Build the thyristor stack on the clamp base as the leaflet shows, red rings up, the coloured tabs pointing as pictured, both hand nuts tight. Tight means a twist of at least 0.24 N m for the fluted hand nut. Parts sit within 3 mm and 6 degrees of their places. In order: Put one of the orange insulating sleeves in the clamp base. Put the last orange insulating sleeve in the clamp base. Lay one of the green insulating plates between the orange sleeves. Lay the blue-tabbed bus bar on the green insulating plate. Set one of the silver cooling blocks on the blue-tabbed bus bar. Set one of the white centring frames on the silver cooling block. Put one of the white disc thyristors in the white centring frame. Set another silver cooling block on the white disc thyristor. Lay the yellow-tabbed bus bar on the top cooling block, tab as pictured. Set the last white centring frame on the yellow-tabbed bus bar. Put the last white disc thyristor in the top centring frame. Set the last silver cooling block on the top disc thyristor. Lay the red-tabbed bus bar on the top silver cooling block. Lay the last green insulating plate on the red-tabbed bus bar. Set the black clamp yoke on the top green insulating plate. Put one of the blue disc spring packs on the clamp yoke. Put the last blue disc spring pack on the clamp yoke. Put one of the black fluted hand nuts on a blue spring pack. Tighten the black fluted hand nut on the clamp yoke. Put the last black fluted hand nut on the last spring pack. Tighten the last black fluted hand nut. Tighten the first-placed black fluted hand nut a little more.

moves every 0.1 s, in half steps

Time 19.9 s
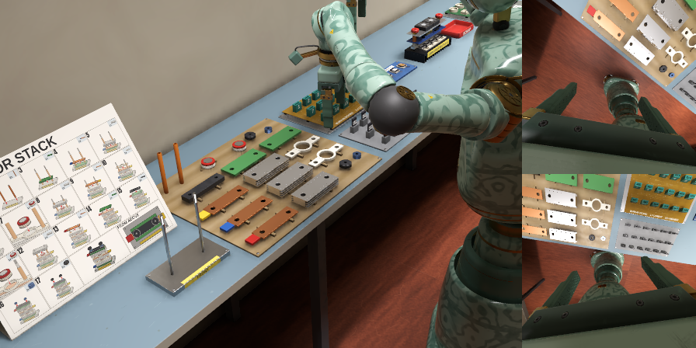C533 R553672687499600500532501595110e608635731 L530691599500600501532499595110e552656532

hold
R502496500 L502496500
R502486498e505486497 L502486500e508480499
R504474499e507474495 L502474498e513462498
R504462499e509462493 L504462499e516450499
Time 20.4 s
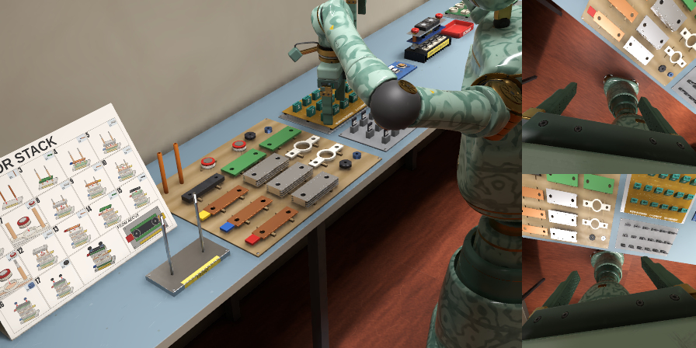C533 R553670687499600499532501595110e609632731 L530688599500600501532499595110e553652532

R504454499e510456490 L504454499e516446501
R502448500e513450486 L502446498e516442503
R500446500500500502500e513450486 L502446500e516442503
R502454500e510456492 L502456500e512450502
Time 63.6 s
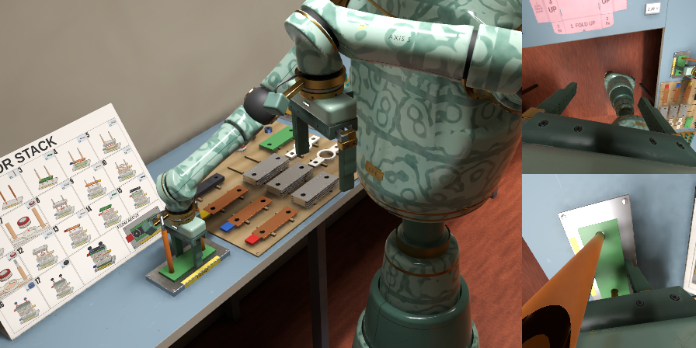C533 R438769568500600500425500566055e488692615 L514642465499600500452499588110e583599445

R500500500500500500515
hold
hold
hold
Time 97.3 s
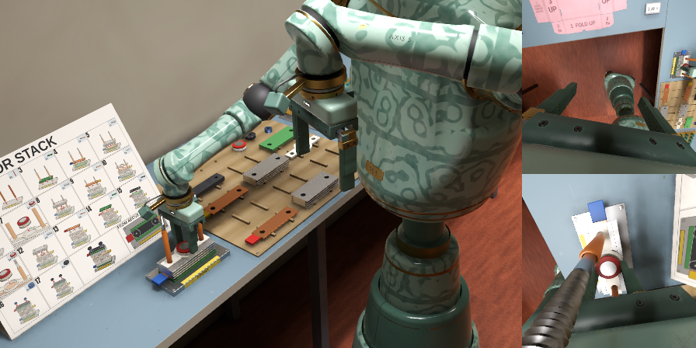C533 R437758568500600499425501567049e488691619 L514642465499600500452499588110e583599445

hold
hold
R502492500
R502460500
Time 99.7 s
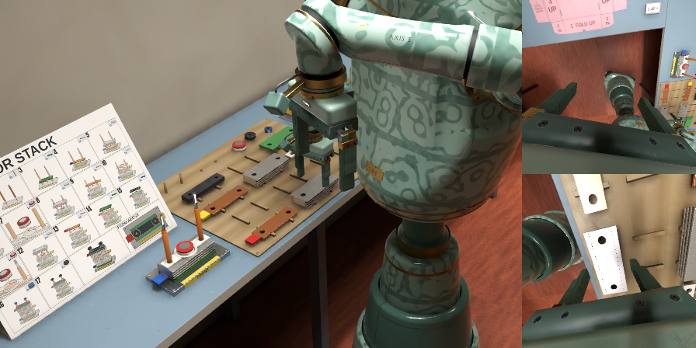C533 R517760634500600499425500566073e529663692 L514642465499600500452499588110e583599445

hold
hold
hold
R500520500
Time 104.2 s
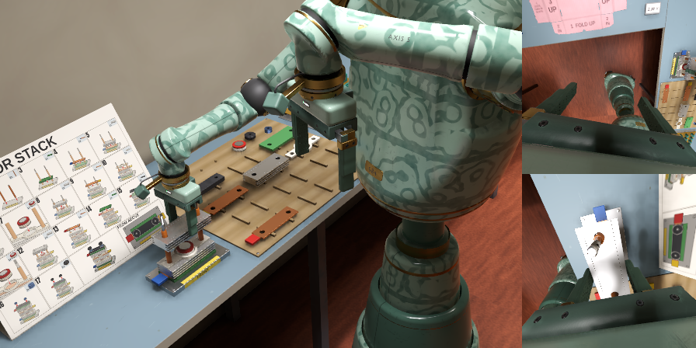C533 R437747568500600499425501566056e486689623 L514642465499600500452499588110e583599445

R502562502
R502538502
R500516500
hold
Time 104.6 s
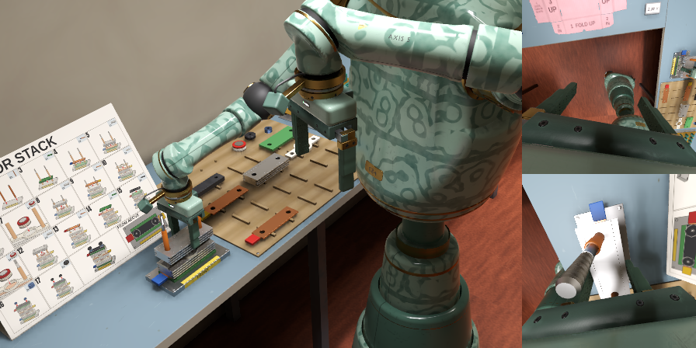C533 R437754568500600499425500566056e488691621 L514642465499600500452499588110e583599445

hold
hold
R502500500500500500514
hold
hold
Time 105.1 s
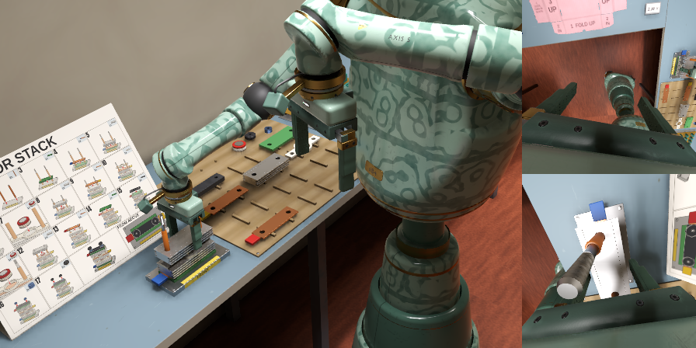C533 R438754568500600499425500566070e488691621 L514642465499600500452499588110e583599445

R500500500
R502484502
R505454507
R518434523
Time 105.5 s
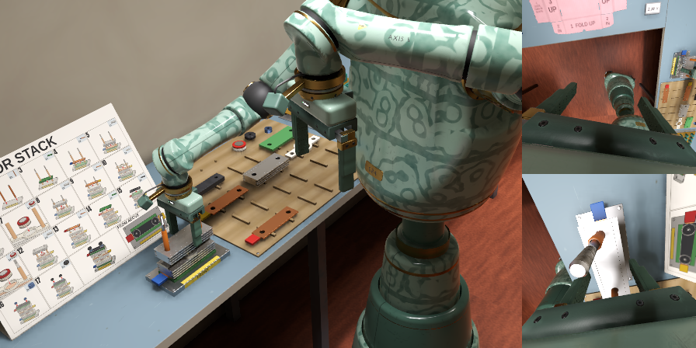C533 R438752568500600499425500566070e487691623 L514642465499600500452499588110e583599445

R538432549
R550456578500500498497
R545492601
R537524614
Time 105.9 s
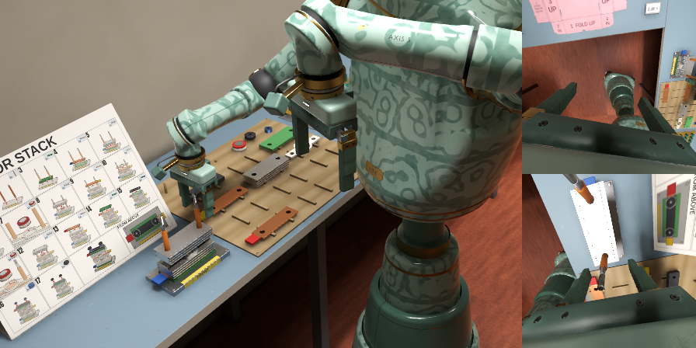C533 R446741583499600499425500566067e491690641 L514642465499600501452499588110e583599445

R531542617
R527548616500500498495e552492588
R523550614
R523550612502502500497
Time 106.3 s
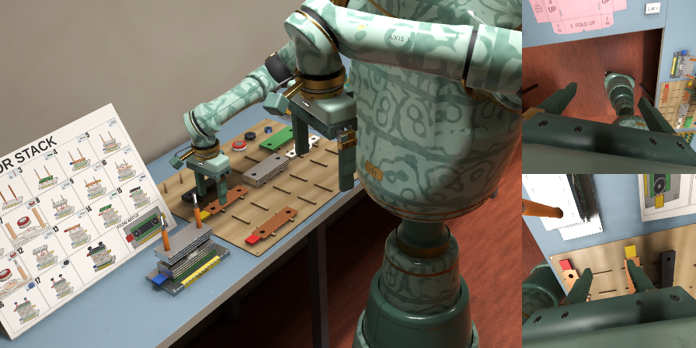C533 R452751607500600499425501566062e502688661 L514642465499600501452499588110e583599445

R523550614
R521544601
R518536582
R513524555
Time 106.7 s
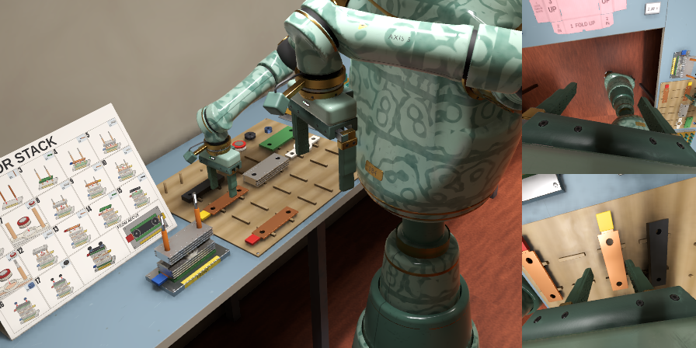C533 R457760629500600500426500567059e510683673 L514642465499600500452499588110e583599445

R504510525
hold
hold
hold
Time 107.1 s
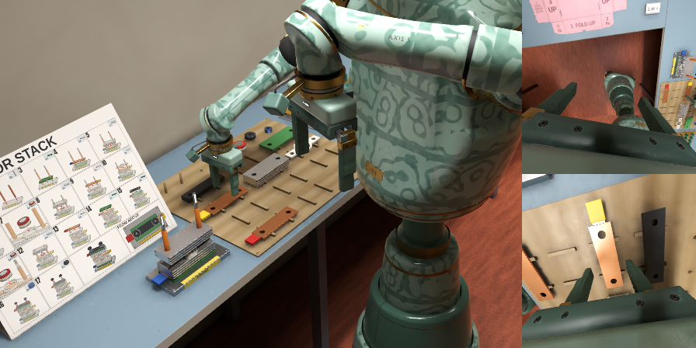C533 R457762632499600500426500567059e511682674 L514642465499600500452499588110e583599445

R502518500500500498500
R502538500500500498494
R502540500
R500526500e509520485
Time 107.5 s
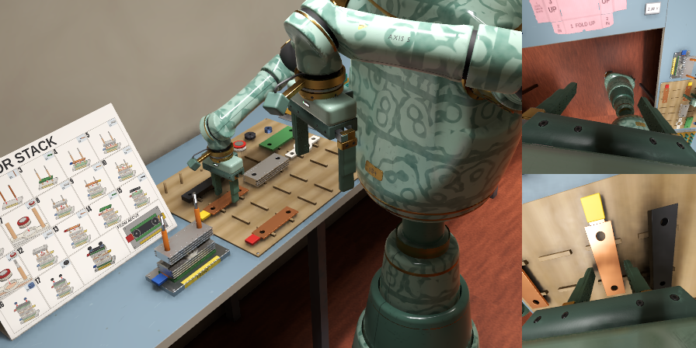C533 R458768632501600500426501567053e512685671 L514642465499600500452499588110e583599445

R502512500
R502504500500500500460
R500500500500500500460
R500500500500500500490
R500500500500500500490
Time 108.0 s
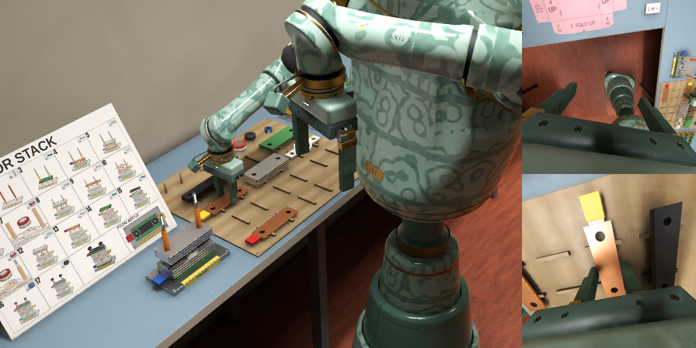C533 R458769632500600500426500567040e513687670 L514642465499600500452499588110e583599445

R500494500500498500490
R498460498500494500500
R495420491500484500500
R492404474500456500500
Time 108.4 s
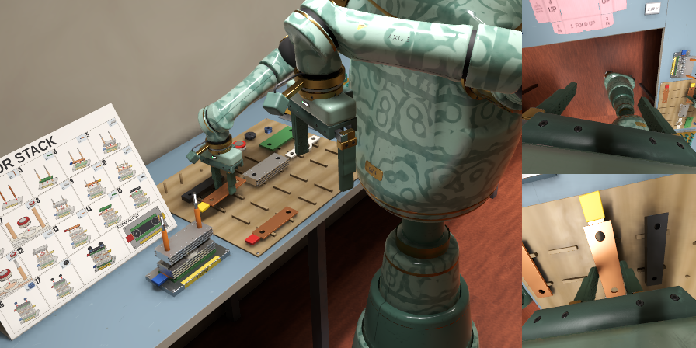C533 R457759631500600500420500560040e511683674 L514642465499600500452499588110e583599445

R489412459498428500500
R486428453498414500500
R484444451498410500500e471496483
R482454450500408500500
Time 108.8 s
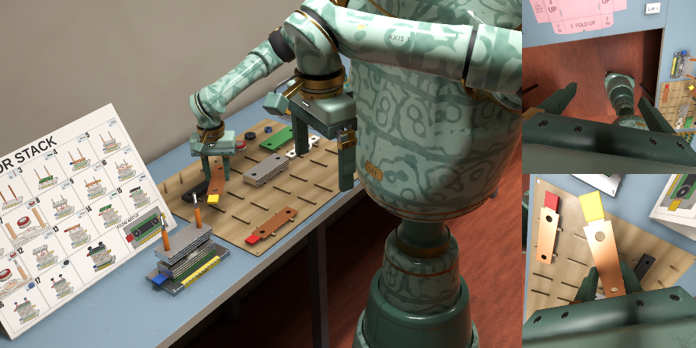C533 R454745621500600500400500500040e504678673 L514642465499600500452499588110e583599445

R484458451500410500500
R484456451498412500500
R484456451498412500500
R484458451498410502500
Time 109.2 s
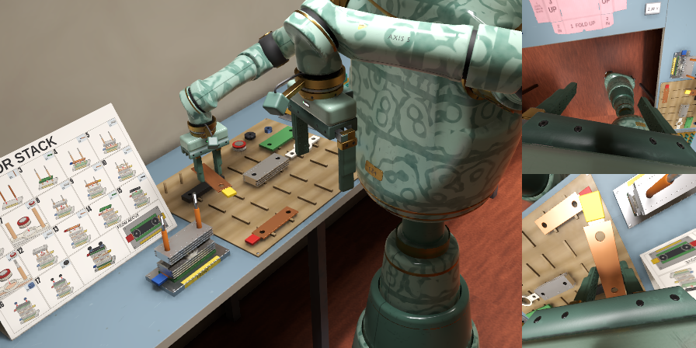C533 R450736610500600500421500439040e497678667 L514642465499600500452499588110e583599445

R486458451498410500500e474508465
R486458451498412500500e474508461
R484456451498412500500e471504458
R484458449498412500500e469502456
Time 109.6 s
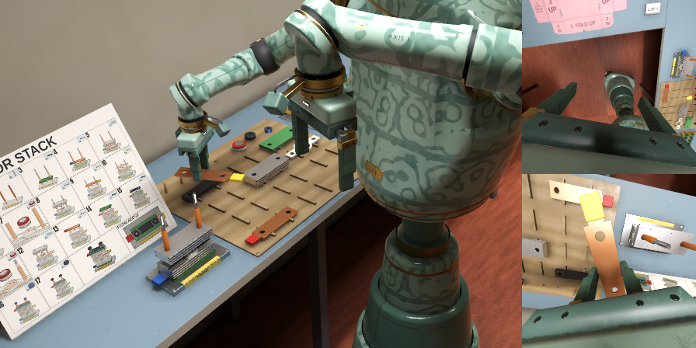C533 R447727600500600499476499403040e491679659 L514642465499600500452499588110e583599445

R485460447498412500500e470504452
R482464440498410500500
R477470431498410500500
R472484414500414500500
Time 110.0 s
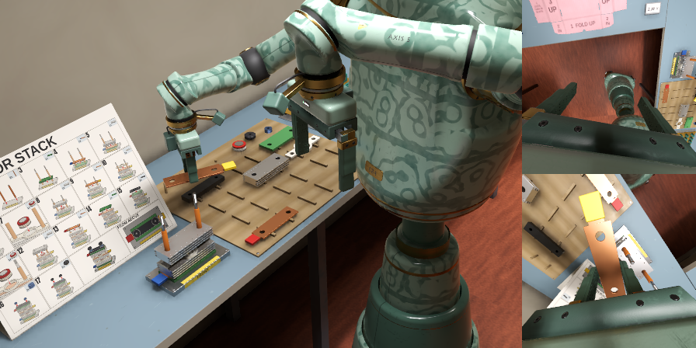C533 R442721586501600499540499408040e484680647 L514642465499600500452499588110e583599445

R469496399500420502500
R469508399500438502500
R474516416498458502500
R486512451498478502500
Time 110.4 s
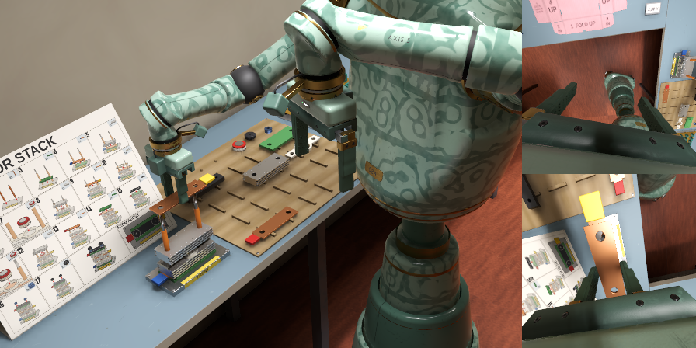C533 R436723567501600499574498433040e479682625 L514642465499600500452499588110e583599445

R497504483e504506476
R500500502500500500500
hold
hold
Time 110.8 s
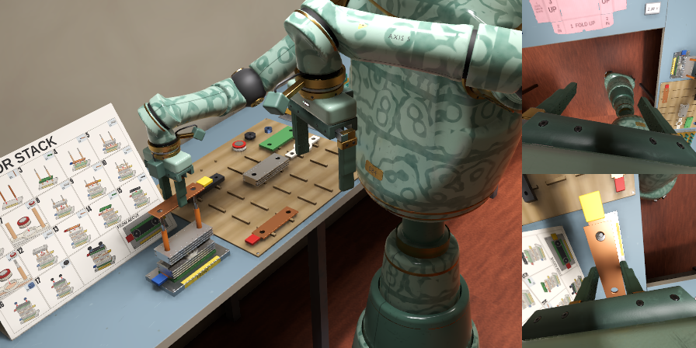C533 R436723566501600499575498433040e480683622 L514642465499600500452499588110e583599445

R502528498500500502500
R502554500
R502564502
R500560502
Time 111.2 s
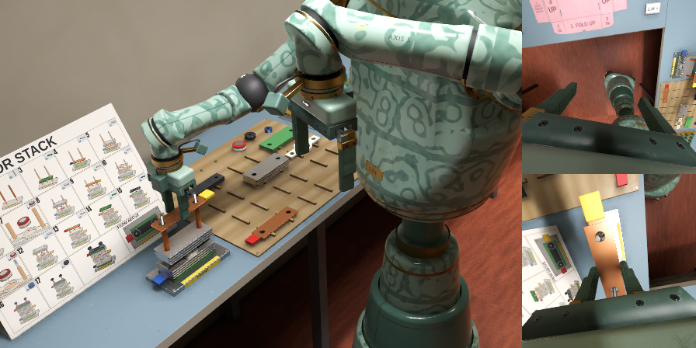C533 R436734566500600499575499434040e483686622 L514642465499600500452499588110e583599445

R500570500
R502578500
R502564502
R502542502
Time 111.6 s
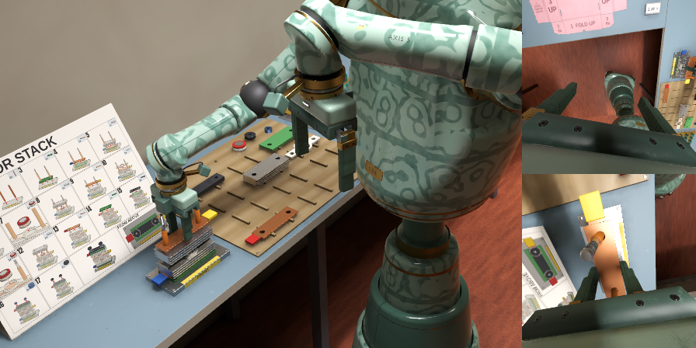C533 R436748566500600499575499434040e486689619 L514642465499600500452499588110e583599445

R502520502
hold
hold
R500498502500500500500
hold
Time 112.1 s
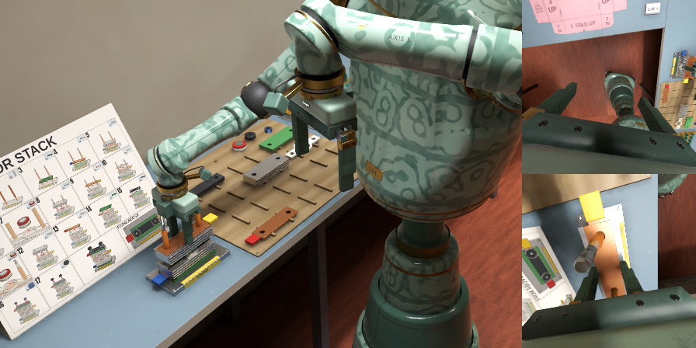C533 R436750566500600499575499434040e486690619 L514642465499600500452499588110e583599445

R500500500500500500515
hold
hold
hold
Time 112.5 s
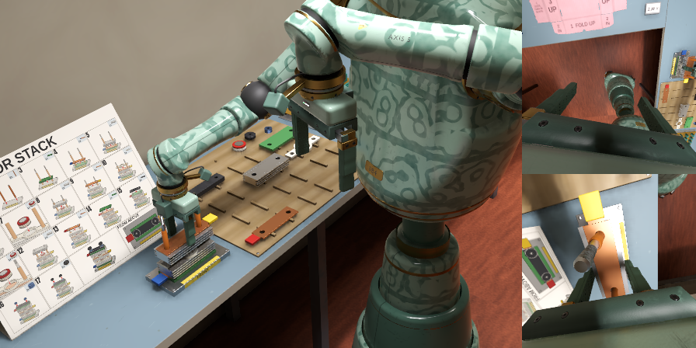C533 R436750566500600499575499434055e486690619 L514642465499600500452499588110e583599445

R505482507
R513452517500504500500
R531448542500510500506
R558470577500516500500e532518597
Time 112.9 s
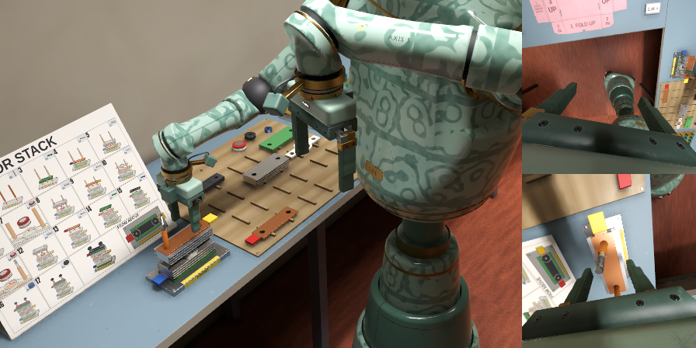C533 R440742572499600499571499430061e487690626 L514642465499600501452499588110e583599445

R575496604500520498505e548518620
R582506612498524498500e555506627
R580508611500526498505e558490626
R582508614500528498500e562476624
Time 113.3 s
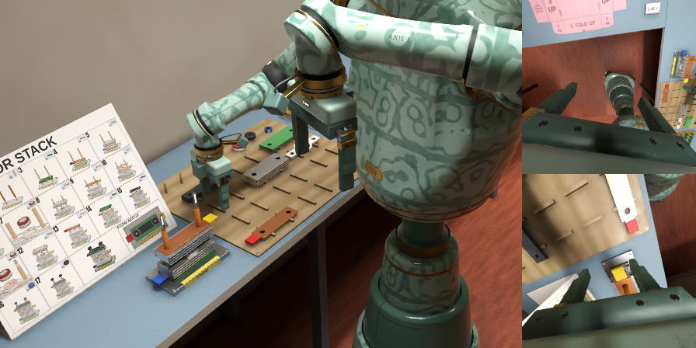C533 R457743595499600498558499419071e498692652 L514642465499600501452499588110e583599445

R580510615500540498500e567464619
R576514615500556498500e572452612
R571518616500572498500e574444600
R562518610500584498500e574444586
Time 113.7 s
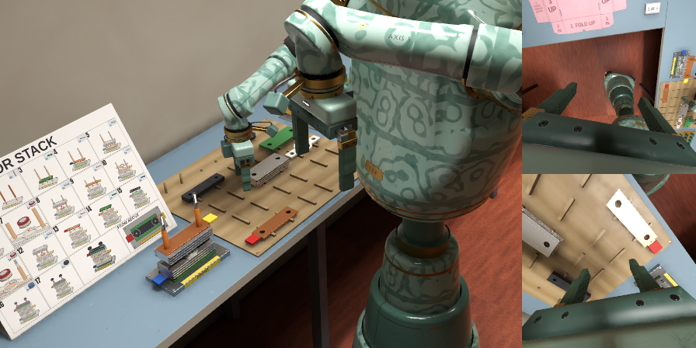C533 R473746619499600498517498402071e514682675 L514642465499600501452499588110e583599445

R557518605500592498503e578452568
R554520601500594498500e588462552
R554520601500594498500e601474538
R553520603500594498500e610486521
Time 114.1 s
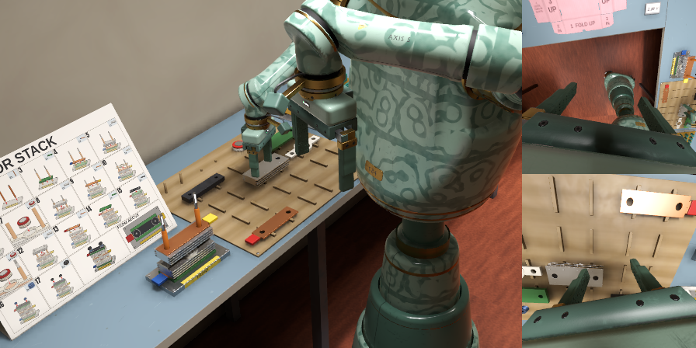C533 R484750640499600498451497413074e533674687 L514642465499600501452499588110e583599445

R553520603502594498500e612492509
R553520603502596498500e608496496
R551520602502596498500e607506482
R551520602502594498500e608524460
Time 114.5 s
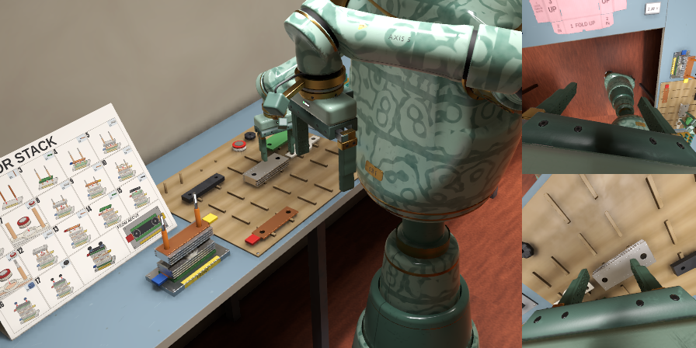C533 R495754662499600499406499465074e557673687 L514642465499600500452499588110e583599445

R552522600500594498500e602542440
R554524599500594498500e581534445
R554522601502594498500e556526455
R552520600502594498500e543530453
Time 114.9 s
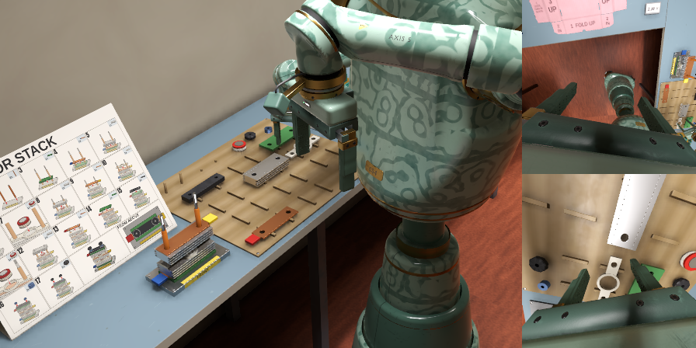C533 R507758684500600500405500533074e574679676 L514642465499600500452499588110e583599445

R544520585500582500500e527528460
R534516563500562500500e512516478
R520510538500536498500
R508506514500516498500
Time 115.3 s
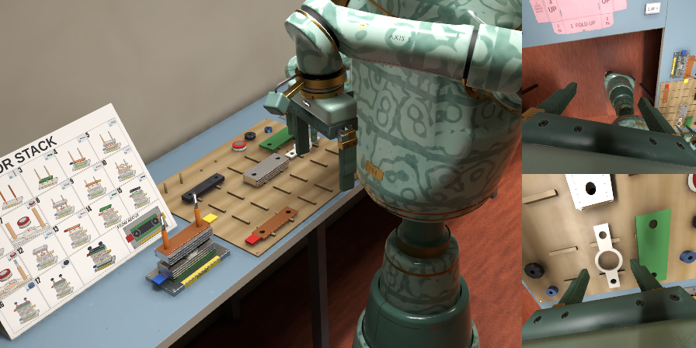C533 R514761696500600499425500566074e577682671 L514642465499600500452499588110e583599445

hold
hold
hold
R500500500
R500502500
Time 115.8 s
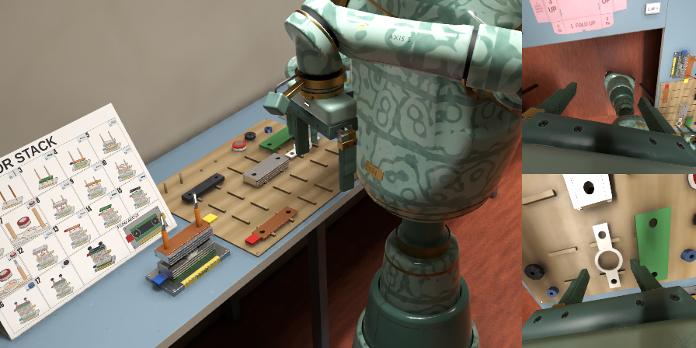C533 R514761696500600500426500567074e577682671 L514642465499600500452499588110e583599445

R500520502
R502538502500500500496
R502538500
R500528500
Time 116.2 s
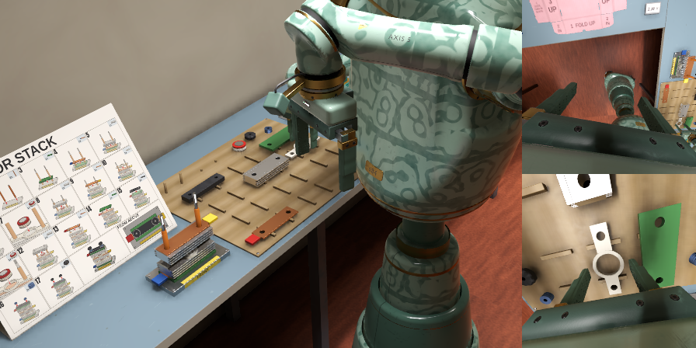C533 R514767696500600499426501567070e575685670 L514642465499600500452499588110e583599445

R502514500
R500504500502500502481
hold
R500498500500500500500
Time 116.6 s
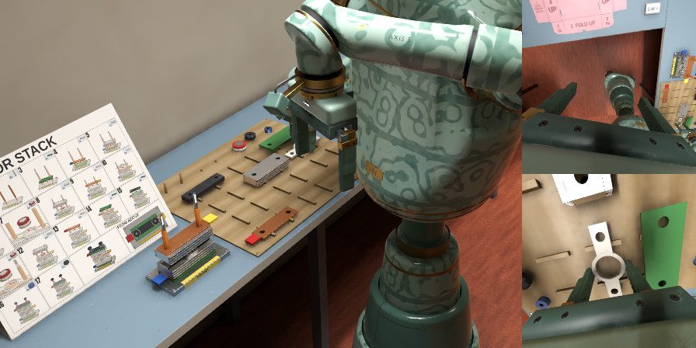C533 R514769696499600500426499567055e575686669 L514642465499600500452499588110e583599445

hold
R500494498
R495468491
R486438475e514480511
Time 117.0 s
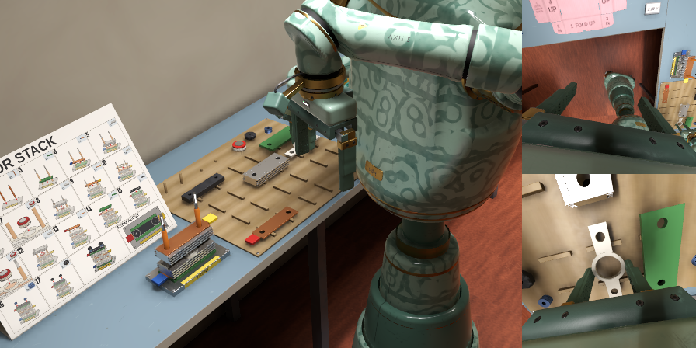C533 R513766695500600500426500567055e576685670 L514642465499600500452499588110e583599445

R467432444e505486509
R450442412e488498508
R441452394e472508511
R438456390e457514515
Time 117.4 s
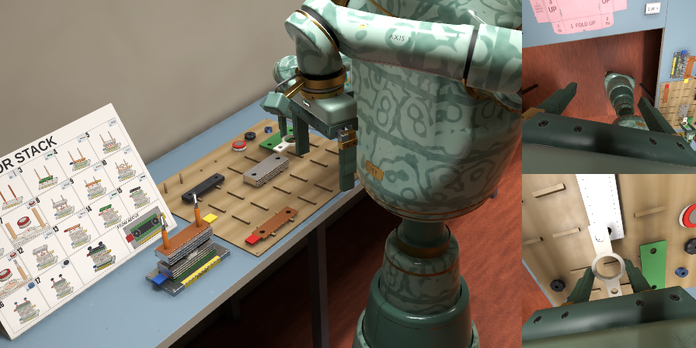C533 R504754679500600501426499567055e574684672 L514642465499600500452499588110e583599445

R436454388e440516516
R436454388e426516518
R436456388e412516517
R436456390e398514517
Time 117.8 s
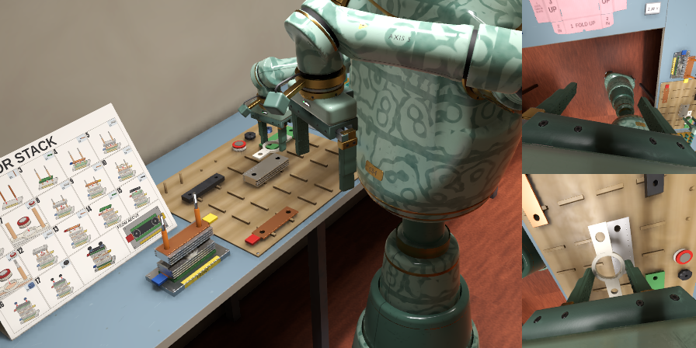C533 R490744656500600501426499567055e560687675 L514642465499600500452499588110e583599445

R436456390e382508512
R436456390e371502504
R436454388e361496494
R436454390e359492480
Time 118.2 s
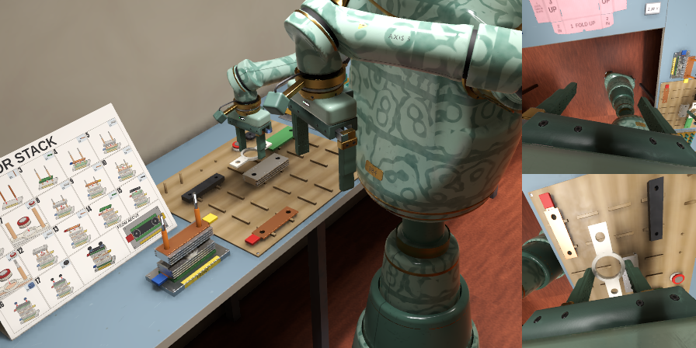C533 R476735632500600501426499567055e532688677 L514642465499600500452499588110e583599445

R435454391e364490464
R434454391e369490445
R434454389e380494429
R434454389e393496413
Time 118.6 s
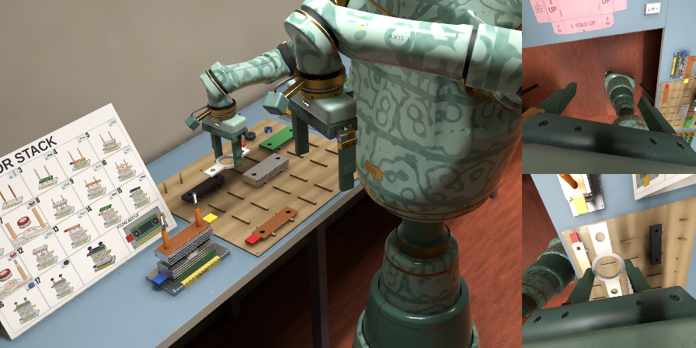C533 R462726609500600500425500567055e505686666 L514642465499600500452499588110e583599445

R434460387e407498401
R433468383
R433486383e430492387
R433502385
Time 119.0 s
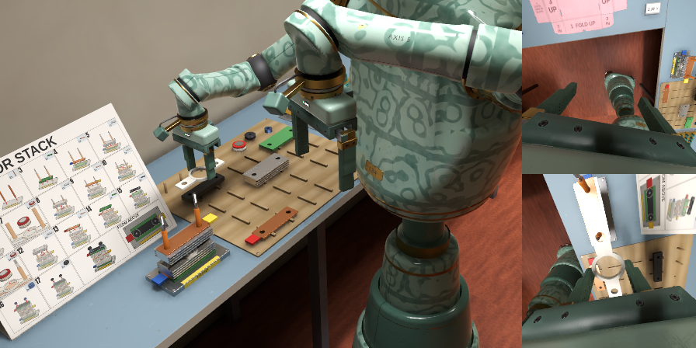C533 R448720586501600500425500567055e486684644 L514642465499600500452499588110e583599445

R441514396497500504500
R452518413
R474512449
hold
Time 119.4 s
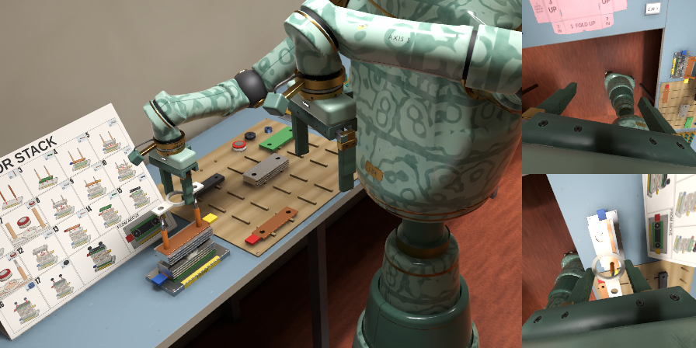C533 R438723568500600500425500567055e482685624 L514642465499600500452499588110e583599445

hold
hold
R500528500500498498500
R500554498
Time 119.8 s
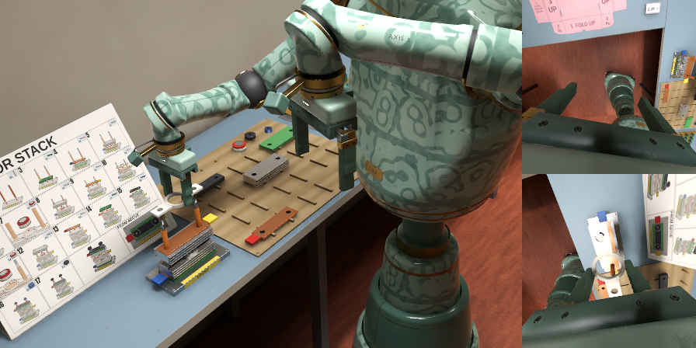C533 R437725568500600499425500566055e482685624 L514642465499600500452499588110e583599445

R500564498
R500562502
R500568502
R502574500
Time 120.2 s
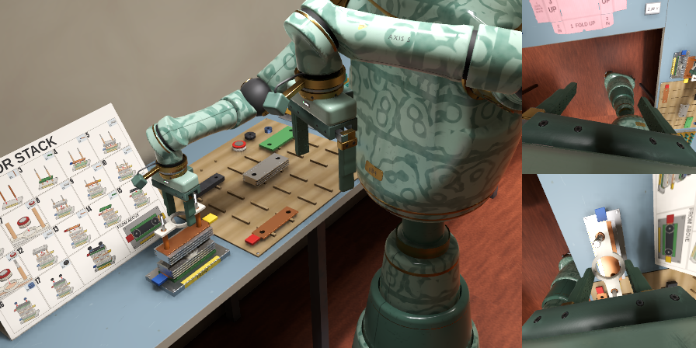C533 R437739568501600499425501566055e486690622 L514642465499600500452499588110e583599445

R500562500
R500542500
R500520500
hold
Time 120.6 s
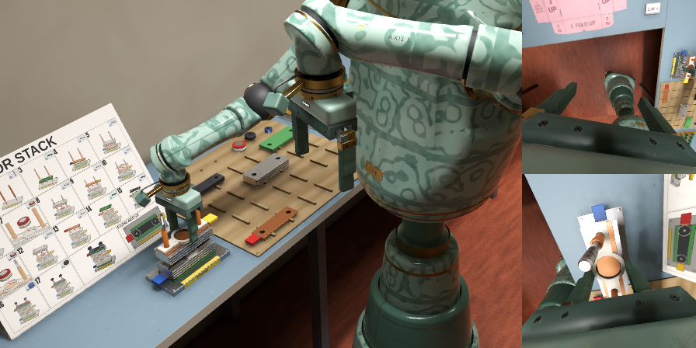C533 R437749568500600499425501566055e488692620 L514642465499600500452499588110e583599445

hold
hold
R502500500500500500515
hold
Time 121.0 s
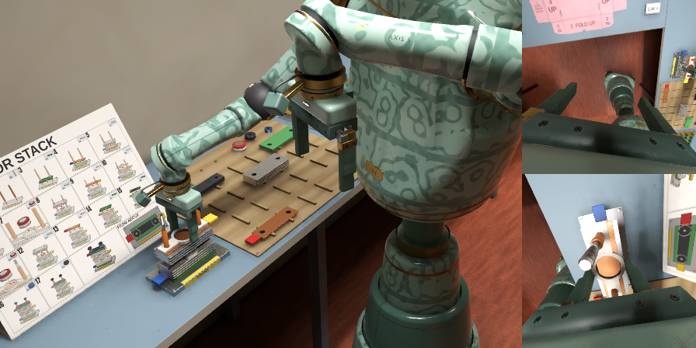C533 R437749568500600499425501566069e488692621 L514642465499600500452499588110e583599445

hold
hold
R503494505
R519468521
R539442545
